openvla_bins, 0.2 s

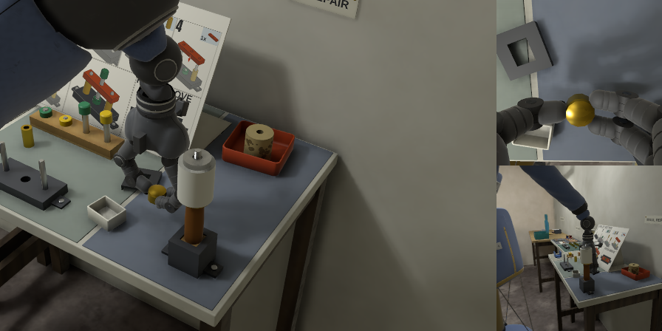R -156 53 1076, -8 79 61, 86 37 -36, 22, tips 0 -24 158, 15 20 160, -15 20 160. Base. Camera 756, 9 -79 -61

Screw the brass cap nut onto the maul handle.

141 105 105 130 116 119 11 128 126 129 128 130 129 128 129 129 128 128 128
